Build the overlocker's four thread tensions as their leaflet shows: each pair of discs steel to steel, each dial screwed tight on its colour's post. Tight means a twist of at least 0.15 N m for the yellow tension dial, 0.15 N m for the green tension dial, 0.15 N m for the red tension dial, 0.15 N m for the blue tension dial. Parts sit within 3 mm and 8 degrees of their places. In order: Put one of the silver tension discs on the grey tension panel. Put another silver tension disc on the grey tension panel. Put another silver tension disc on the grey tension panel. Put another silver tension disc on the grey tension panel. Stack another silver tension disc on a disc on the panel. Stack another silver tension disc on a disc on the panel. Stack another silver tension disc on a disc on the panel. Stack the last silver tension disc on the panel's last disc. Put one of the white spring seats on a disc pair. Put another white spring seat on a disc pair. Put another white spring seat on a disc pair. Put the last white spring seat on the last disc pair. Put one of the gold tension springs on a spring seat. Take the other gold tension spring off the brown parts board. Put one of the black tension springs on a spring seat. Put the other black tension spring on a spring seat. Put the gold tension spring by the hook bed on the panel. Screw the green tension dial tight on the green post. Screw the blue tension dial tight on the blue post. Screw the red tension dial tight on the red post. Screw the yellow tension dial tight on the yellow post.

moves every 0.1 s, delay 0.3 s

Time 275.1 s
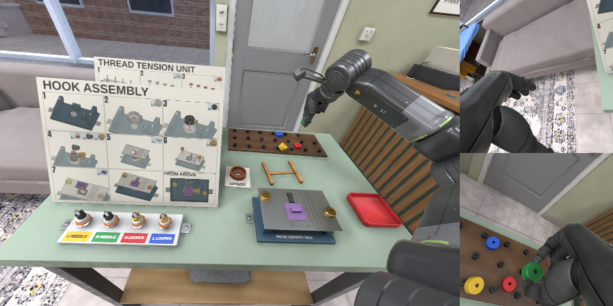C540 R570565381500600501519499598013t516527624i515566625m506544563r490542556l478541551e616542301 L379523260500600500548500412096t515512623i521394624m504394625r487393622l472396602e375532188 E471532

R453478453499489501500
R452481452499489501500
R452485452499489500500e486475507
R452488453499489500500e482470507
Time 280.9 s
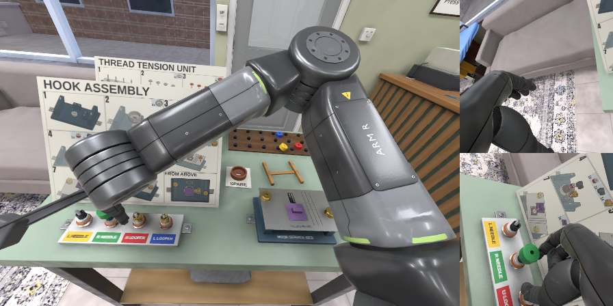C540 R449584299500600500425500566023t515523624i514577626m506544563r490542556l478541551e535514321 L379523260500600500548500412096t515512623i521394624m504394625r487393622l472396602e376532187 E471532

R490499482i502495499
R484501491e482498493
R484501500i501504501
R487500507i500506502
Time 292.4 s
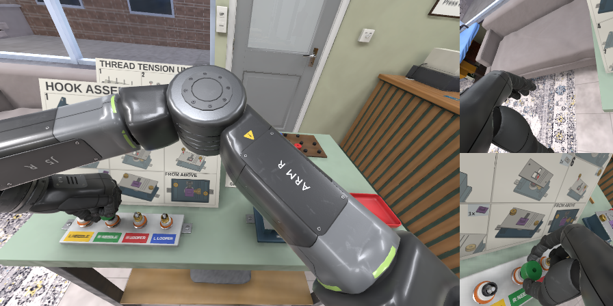C540 R442585300500600500575500567011t513529624i520565626m507545563r490543556l478542551e497526305 L379524260500600500548500412096t515512623i521394624m504394625r487393622l472396602e376532188 E471532

R503486500t502499500i504501500e502487495
R513481503500498500500t500498500i502502500
R525478506500496500500t500493500i499506500m500499503r500499502l500499502
R540479509500494500500i495506500m500499506r500499504l500499503
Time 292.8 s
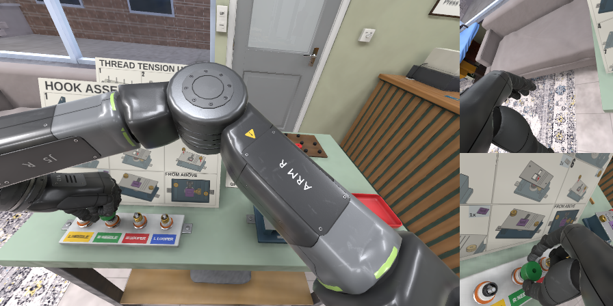C540 R442582300500600500575500567014t516527624i525566626m507545563r490543556l478542551e498522303 L379523260500600500548500412096t515512623i521394624m504394625r487393622l472396602e376532188 E471532

R550479512500493500500t500496500i493504500m500500507r500497505l501497504e546473518
R556478514500492500500i493502499m500500506r500499506l501499505e555458507
R558477514500492500500m499500505e561449494
R560477515500492499500i496501499m499499504r500500504l500500503e565454489
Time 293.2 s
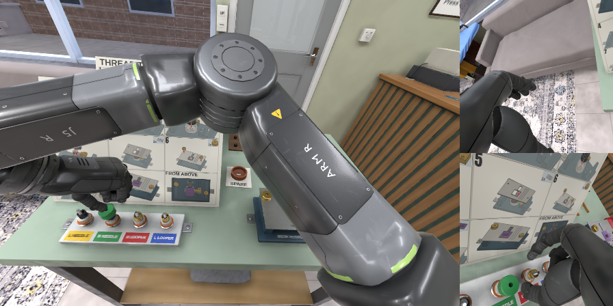C540 R455574303500600500570500572022t516521624i523572626m507544567r490541559l478541553e513513310 L379524260500600500548500412096t515512623i521394624m504394625r487393622l472396602e376532188 E471532

R560480516499492499500e566473496
R560482519499492499500i498500500r500500502l500500502e568491504
R560484522500492499500m500500501e570502506
R558487526501493500500e570510505
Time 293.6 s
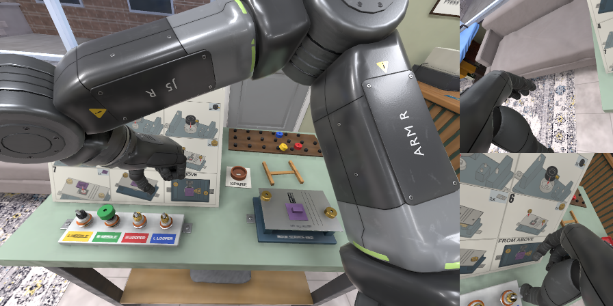C540 R476566309499600500562500579022t515521624i517573625m506544573r490540564l479539557e533497308 L379523260500600500548500412096t515512623i521394624m504394625r487393622l472396602e376532188 E471532

R557489529501493500500e570518503
R554494533500492499500e566526501
R551499538500492499500e562532498
R546503544500492499500e555539499
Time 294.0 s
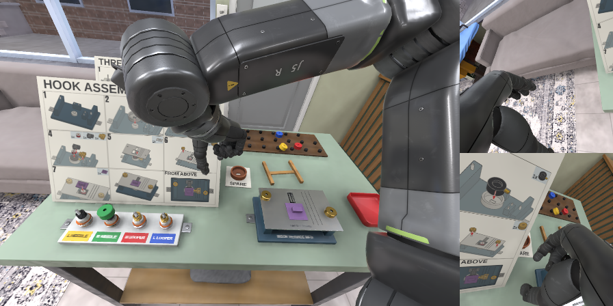C540 R504559320499600500551501586022t515521624i515573625m506543574r490540566l478539559e572500310 L379524260500600500548500412096t515512623i521394624m504394625r487393622l472396602e375532188 E471532

R543507547501492500500
R539511550501492500500
R536514552501492499500
R533516553501493499500
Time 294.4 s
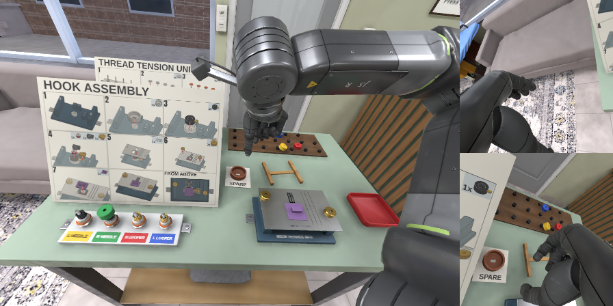C540 R524559337500600499540501592022t515521624i515573625m506543574r490540566l478539559e596516310 L379523260500600500548500412096t515512623i521394624m504394625r487393622l472396602e375532188 E471532

R531517553501493500500
R530519555501492500500
R528520555502492500500e508513497
R527521554502492500500
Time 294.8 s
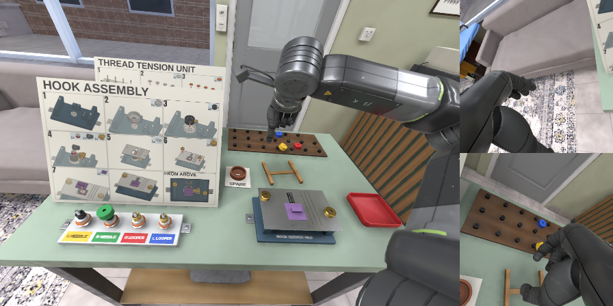C540 R539566358500600499529501596022t515521624i515573625m506543574r490540566l478539559e607530307 L379523260500600500548500412096t515512623i521394624m504394625r487393622l472396602e375532188 E471532

R527521554502492500500
R525522552501492500500
R522521548501492500500
R518519540502492500500e492509510
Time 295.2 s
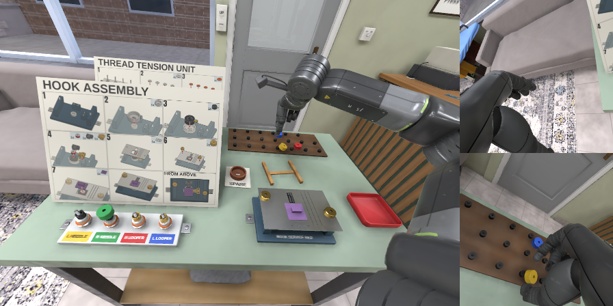C540 R550574379500600499519501598022t515521624i515573625m506543574r490540566l478539559e609534307 L379523260500600500548500412096t515512623i521394624m504394625r487393622l472396602e375532187 E471532

R514516531502493500500
R509514518502494501500
R503511509502494501500
R500506503501496500500
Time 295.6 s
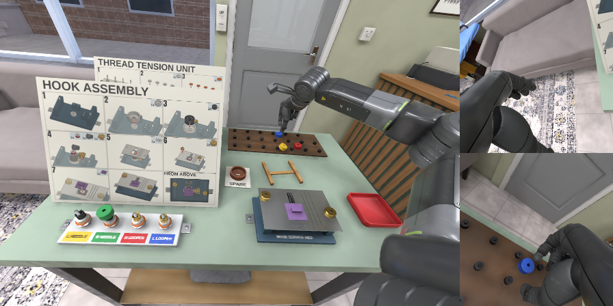C540 R561584400500600499505501600022t515521624i515573625m506543574r490540566l478539559e605538311 L379523260500600500548500412096t515512623i521394624m504394625r487393622l472396602e375532187 E471532

hold
hold
hold
hold
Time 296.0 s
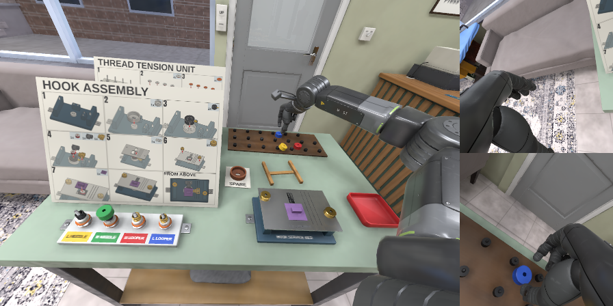C540 R563589404500600500498500600022t515521624i515573625m506543574r490540566l478539559e605539312 L379523260500600500548500412096t515512623i521394624m504394625r487393622l472396602e375532187 E471532

hold
R499498498
hold
hold
hold
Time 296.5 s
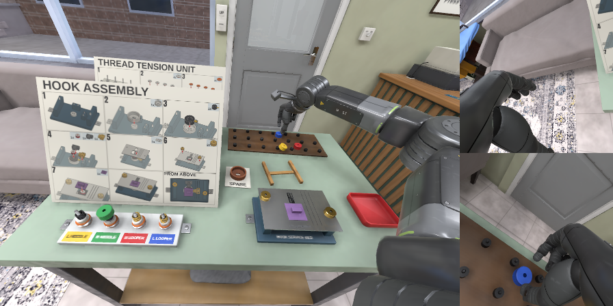C540 R562589404500600500498500600022t515521624i515573625m506543574r490540566l478539559e605539312 L379523260500600500548500412096t515512623i521394624m504394625r487393622l472396602e375532187 E471532

R500506499
R500512499499500500500
R500513499
R500510499
R500507498
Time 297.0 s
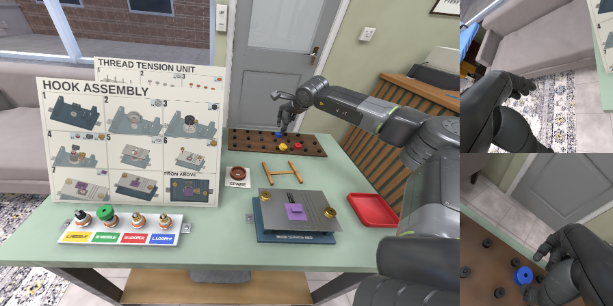C540 R562591404500600500498500600022t515521624i515573625m506543574r490540566l478539559e605540312 L379523260500600500548500412096t515512623i521394624m504394625r487393622l472396602e375532187 E471532

R500504498
hold
hold
hold
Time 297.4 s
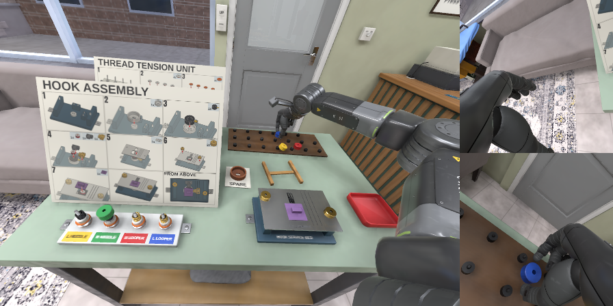C540 R562595404500600499498501600022t515521624i515573625m506543574r490540566l478539559e605541312 L379523260500600500548500412096t515512623i521394624m504394625r487393622l472396602e375532187 E471532

Rt500505500i500495500
hold
Ri500495500
Rt500504500i500495500
Rt500504500i500495500
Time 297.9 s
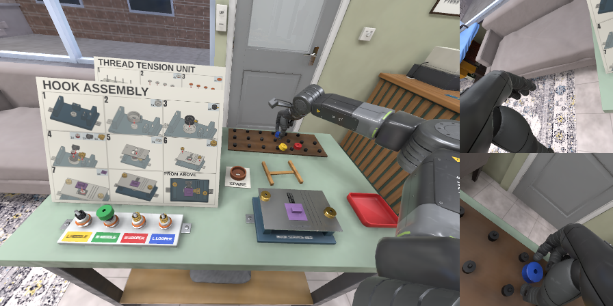C540 R562595404500600499498501600019t516523624i515571625m506543574r490540566l478539559e605541312 L379523260500600500548500412096t515512623i521394624m504394625r487393622l472396602e375532187 E471532

Ri500495500
Rt500502499i500496499
Rt500506498i501492498m500500497r500500498l501500498
R500497499t500508498r500500497
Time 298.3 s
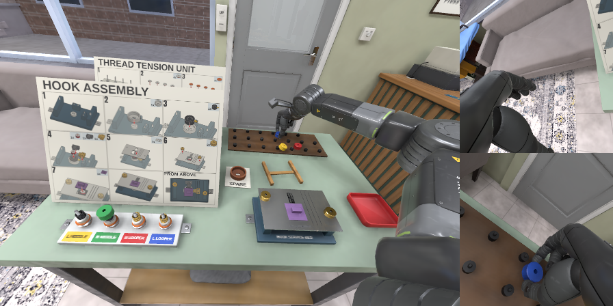C540 R562595404500600500498500600014t516527625i515567626m506543574r490540566l478539559e605541312 L379523260500600500548500412096t515512623i521394624m504394625r487393622l472396602e375532187 E471532

R500493499t500510498i501492498m500500497l501500497
R499486497m500500497r500500497
R497478492501498500500m500500497r500500497l500500498
R492473482500497500500m500500497l500500498
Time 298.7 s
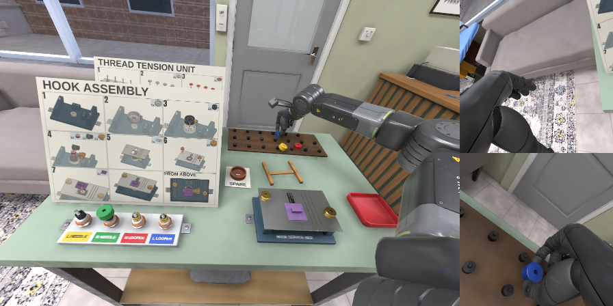C540 R562595404500600499498501600013t515527624i516566625m506543572r490540564l479539557e605541312 L379523260500600500548500412096t515512623i521394624m504394625r487393622l472396602e375532187 E471532

R487470471500497500500t501508498m500500497r500500497l500500498
R482469461500497500500
R479468454500497500500m500500497r500501497l500501498
R477469450499497500500
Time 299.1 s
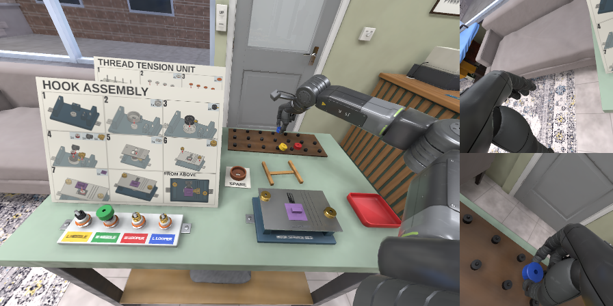C540 R558584397500600500495500600012t515527624i516566626m506543568r490540560l479540555e608540309 L379523260500600500548500412096t515512623i521394624m504394625r487393622l472396602e375532187 E471532

R475470448499497500500m500500497l500501498e507495491
R474472447499497500500m500501498r499501498e504491493
R473473447499497500500
R472476447499497500500
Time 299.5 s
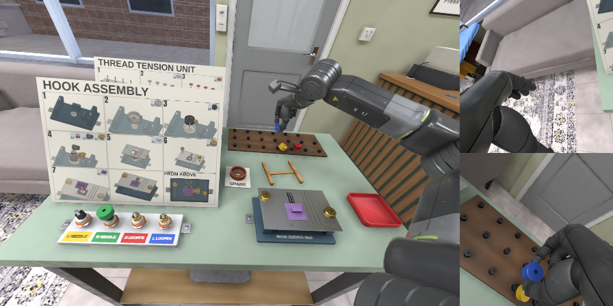C540 R550573379500600501491499600012t515527624i515566625m506544565r491541558l479540553e612540305 L379523260500600500548500412096t515512623i521394624m504394625r487393622l472396602e375532188 E471532

R471478447499497500500m500501499r500502499l500501499
R469482447499497500500
R466484447499497500500
R464488448499497500500e481471508
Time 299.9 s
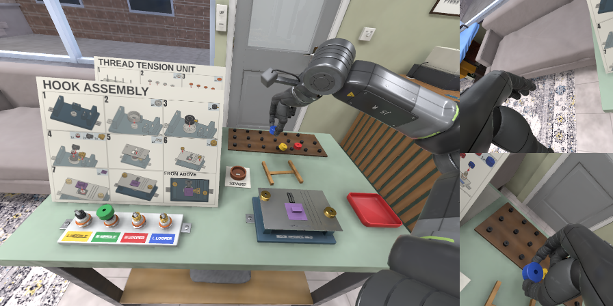C540 R537561354500600501486499599013t515527624i515566625m506545563r490542556l478541551e612535303 L379523260500600500548500412096t515512623i521394624m504394625r487393622l472396602e375532188 E471532

R461493449499496500500e475465508
R458499452498496500500e468463510
R455504454498497500500e459461511
R453510457499497500500e451463512
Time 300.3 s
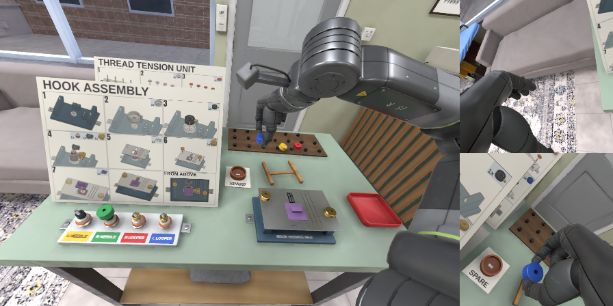C540 R522556333500600501482499598013t515527624i515566625m506545562r490543556l478542551e605524307 L379523260500600500548500412096t515512623i521394624m504394625r487393622l472396602e375532188 E471532

R451515461499497500500e443466511
R450520467499497501500e438472510
R449524471499497501500e433479509
R451525475499497501500e433487507
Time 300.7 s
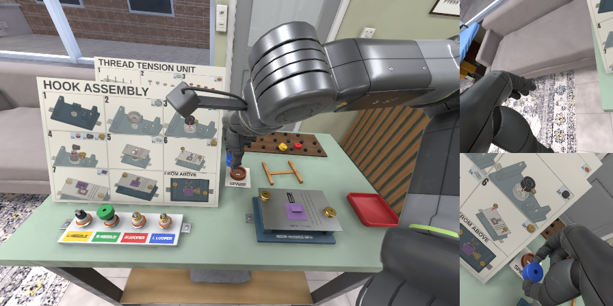C540 R505559317500600501478499598013t515527624i515566625m506545562r490543556l478542551e590511310 L379523260500600500548500412096t515512623i521394624m504394625r487393622l472396602e375532188 E471532

R455525479499496501500e438494505
R463523483500496501500
R472520488500497501500t502508498
R481517492500497500500
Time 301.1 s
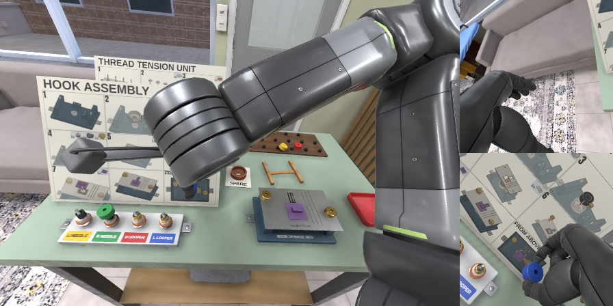C540 R484569305500600500474500597013t515527624i515566625m506545562r490543556l478542551e563501314 L379523260500600500548500412096t515512623i521394624m504394625r487393622l472396602e376532188 E471532

R491512496500497501500
R497507498
hold
hold
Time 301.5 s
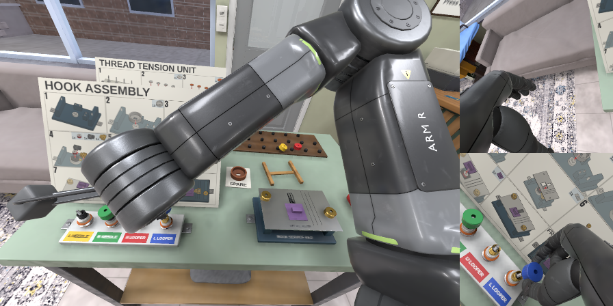C540 R472579300500600500469500595013t516527624i515566625m506545562r490543556l478542551e543503316 L379524260500600500548500412096t515512623i521394624m504394625r487393622l472396602e376532188 E471532

hold
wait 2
R503500500
R503500501
hold
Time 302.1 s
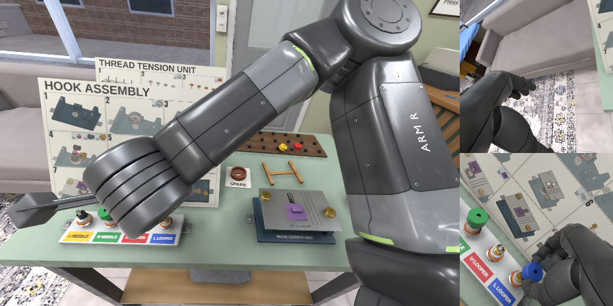C540 R471580300500600500468500595013t516527624i515566625m506545562r490543556l478542551e543504316 L379524260500600500548500412096t515512623i521394624m504394625r487393622l472396602e376532188 E471532

R502499500
hold
hold
R501500499
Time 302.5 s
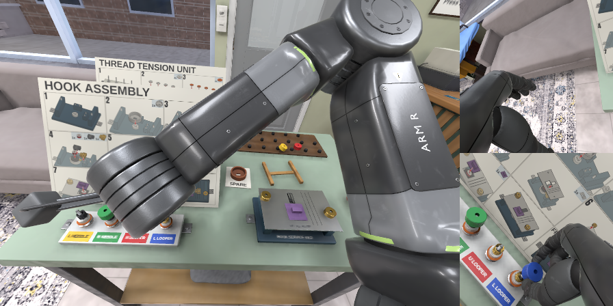C540 R472580300500600500468500595013t516527624i515566625m506545562r490543556l478542551e543504316 L379524260500600500548500412096t515512623i521394624m504394625r487393622l472396602e376532188 E471532

R500501499500500499500
R500502500
R501502500
R502502500
R502502499
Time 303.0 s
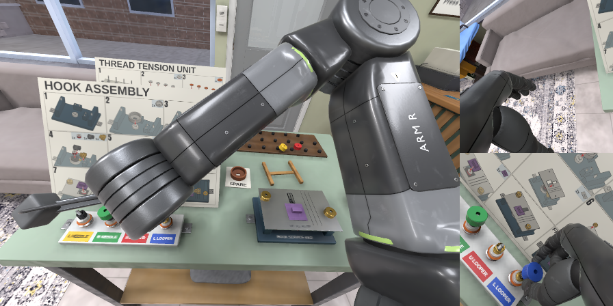C540 R472581300501600500468500595013t516527624i515566625m506545562r490543556l478542551e542504316 L379524260500600500548500412096t515512623i521394624m504394625r487393622l472396602e376532188 E471532

R501504499
R501506500
R501505500
Rt500508499i501491498
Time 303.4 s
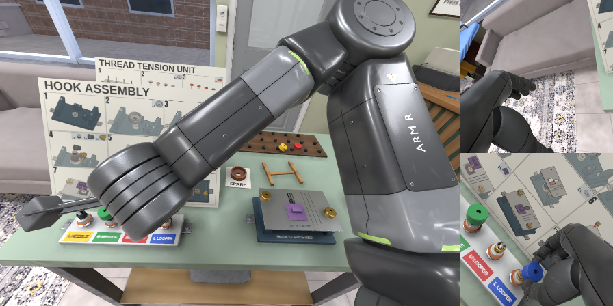C540 R472582300501600500468500595013t516527624i515566625m506545562r490543556l478542551e542505316 L379524260500600500548500412096t515512623i521394624m504394625r487393622l472396602e376532188 E471532

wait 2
R502499499t500504499i501496499
Rt500500499i500499500
R504501496t500499500i500501500
R507503493t500498500i500501500
R511503493t500497500i500501499
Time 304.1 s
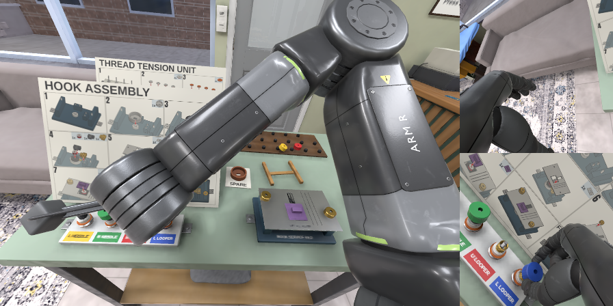C540 R472583300501600500468500595013t516527625i515566626m506545562r490543556l478542551e541505317 L379524260500600500548500412096t515512623i521394624m504394625r487393622l472396602e376532188 E471532

R514501494t500496500i500499499
R515500493t499496500i500498499m500499504r500498504l500499503
R513500489t499497500m500498507e503495497
R508500486t499498500i501495499m500499508r500498507l501498506e497494495
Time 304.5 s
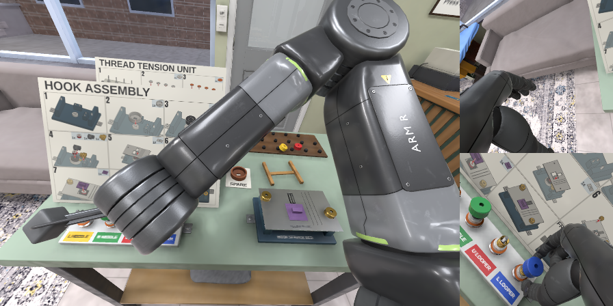C540 R474584298500600501468500595020t516525624i515575626m506545562r490543556l478542551e543505317 L379524260500600500548500412096t515512623i521394624m504394625r487393622l472396602e376532188 E471532

R503500483i501494499m500499507r500500504l500499504e491494495
R496499483i502493499m500500505r500500504l500500503e485496495
R489499484i502493500m500500502r500500502l500500502e482495494
R482499491i502495500m500501502r500500502
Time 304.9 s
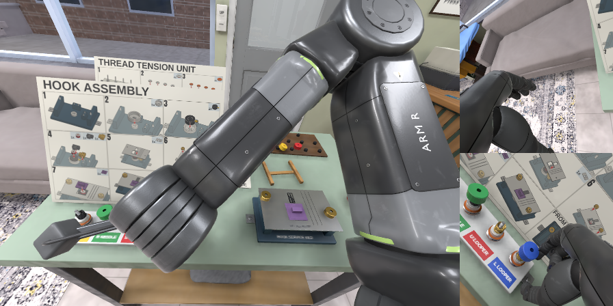C540 R479584294501600500469500595023t516521624i514577625m506543570r490541561l478540555e541503315 L379523260500600500548500412096t515512623i521394624m504394625r487393622l472396602e375532187 E471532

R481500500r500500502
R485501508499499500500i501503501l501500501
R491501513i500505501m500500501r500499501
R497500516i500507501r500499501
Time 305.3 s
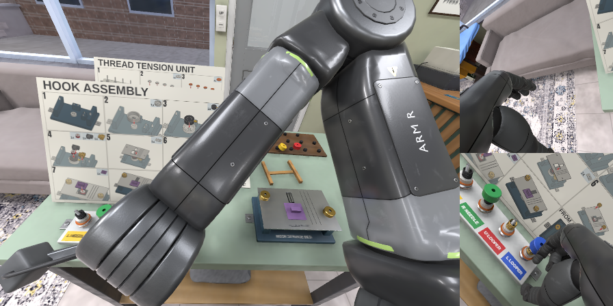C540 R475584290500600501469499595019t515521624i515567624m506543573r490541564l478540558e535502313 L379523260500600500548500412096t515512623i521394624m504394625r487393622l472396602e375532188 E471532

R503500516i499509501l500499501
R508500514i498509501
R513500511i498508501
R516500506i498503500
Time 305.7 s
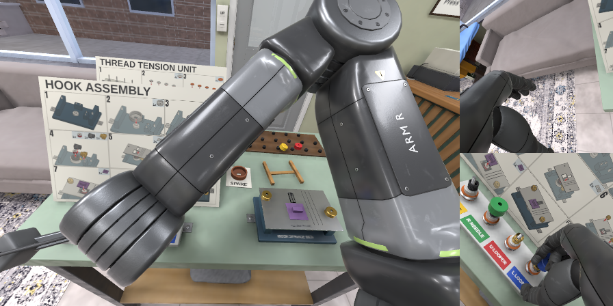C540 R470584294500600500468500595019t515521624i518567625m506544574r490540566l479540559e537504315 L379523260500600500548500412096t515512623i521394624m504394625r487393622l472396602e376532188 E471532

R516499501i498499500
R513498495
R510499490i499497500
R507499487i500496499
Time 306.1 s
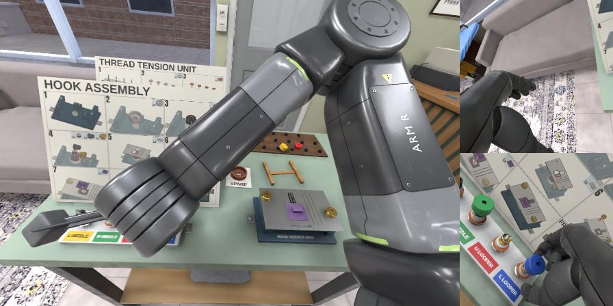C540 R475584298500600500468500595025t515521624i515578626m506544574r490540566l478539560e543505316 L379523260500600500548500412096t515512623i521394624m504394625r487393622l472396602e376532188 E471532

R503499485i500493499
R497499483i501491499e485493492
R491499484i502492500
R483499490i502492500
